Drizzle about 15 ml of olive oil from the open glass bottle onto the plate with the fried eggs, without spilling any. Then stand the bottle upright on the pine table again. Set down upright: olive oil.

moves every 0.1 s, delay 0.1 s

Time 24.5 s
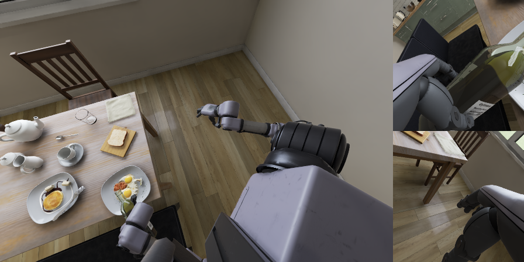C568 R515674343500600500416500555096t515488623i526605624m505606625r484606622l460602603e611621299 L430682209505600494576500565055t515489624i524419626m505419625r486419621l466424610e510646175

L499499500
hold
hold
hold
hold
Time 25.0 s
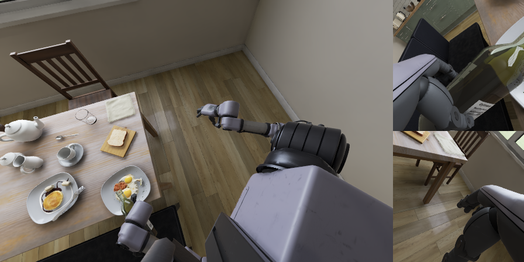C568 R515674343500600500416500555096t515488623i526605624m505606625r484606622l460602603e611621299 L430683208507600493576500565055t515489624i524419626m505419625r486419621l466424610e510646176

hold
hold
hold
hold
L499498500499500499500
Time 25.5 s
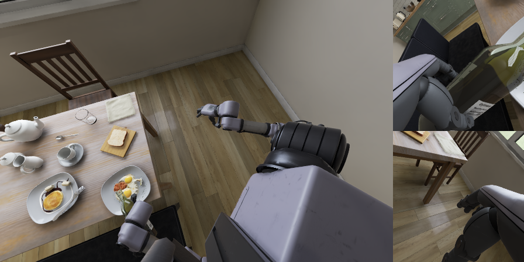C568 R515674343500600500416500555096t515488623i526605624m505606625r484606622l460602603e611621299 L430683208507600493576500565055t515489624i524419626m505419625r486419621l466424610e510646176

L499500500498500498500
L499500501497500498500
L499500501497500498500
hold
hold
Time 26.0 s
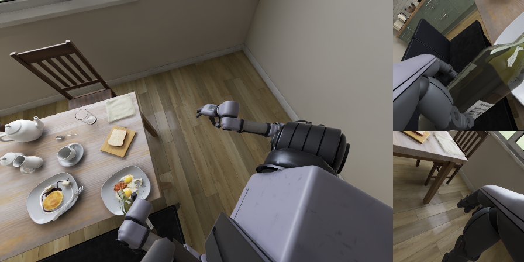C568 R515674343500600500416500555096t515488623i526605624m505606625r484606622l460602603e611621299 L430684208510599489576500565055t515489624i524419626m505419625r486419621l466424610e509646178

hold
hold
hold
hold
hold
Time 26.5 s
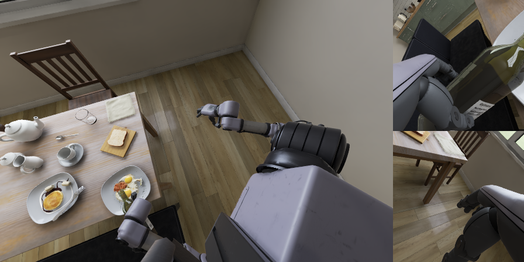C568 R515674343500600500416500555096t515488623i526605624m505606625r484606622l460602603e611621299 L430684208510599488576500566055t515489624i524419626m505419625r486419621l466424610e509646178

hold
hold
hold
L499495500503500502500
L499491500505500504500
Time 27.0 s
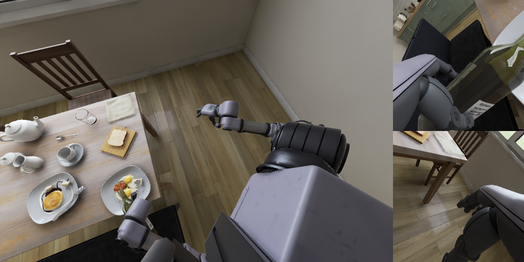C568 R515674343500600500416500555096t515488623i526605624m505606625r484606622l460602603e611621299 L430684208510599488576500565055t515489624i524419626m505419625r486419621l466424610e509646178

L499487499509500507500
L499485500512500510500
L498485501513500511500
L497486501513499511500
L495489501513499511500t504465492i499519497r500505500
